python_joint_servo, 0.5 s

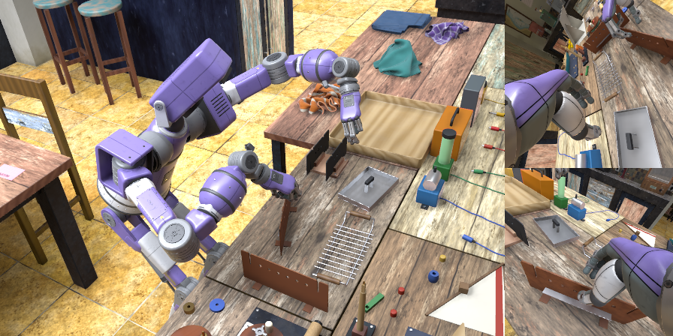R joints 109 29 -68 120 58 -78 71, 475 58 136, -11 30 -95, 93 36 0, 32, tips 15 23 124, 24 70 125, 6 69 126, -10 40 66. L joints -30 119 77 76 125 -69 -68, 600 318 241, 32 8 -95, -27 96 -1, 43, tips 15 -18 125, 24 -76 126, 7 -76 126, -10 -40 66. Torso joints 322. Base. Camera 1078 -996 1153, -45 66 -60, 85 51 -8
right.servo_j([1.898, 0.511, -1.187, 2.093, 1.019, -1.369, 1.237])
right.gripper.move(0.032)
right.move_thumb(0.015, 0.023, 0.124)
right.move_index(0.024, 0.070, 0.125)
right.move_middle(0.006, 0.069, 0.126)
right.move_ring(-0.010, 0.040, 0.066)
left.servo_j([-0.524, 2.084, 1.340, 1.318, 2.183, -1.210, -1.182])
left.gripper.move(0.043)
left.move_thumb(0.015, -0.018, 0.125)
left.move_index(0.024, -0.076, 0.126)
left.move_middle(0.007, -0.076, 0.126)
left.move_ring(-0.010, -0.040, 0.066)
torso.move(0.322)
base.move(0.000, 0.000, 0.000)

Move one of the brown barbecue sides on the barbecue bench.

right.servo_j([1.838, 0.527, -1.245, 2.095, 0.937, -1.311, 1.247])
right.gripper.move(0.014)
right.move_thumb(0.015, 0.030, 0.124)
right.move_index(0.024, 0.060, 0.125)
right.move_middle(0.006, 0.058, 0.126)
left.servo_j([-0.526, 2.083, 1.339, 1.319, 2.183, -1.209, -1.183])
left.move_ring(-0.010, -0.040, 0.065)
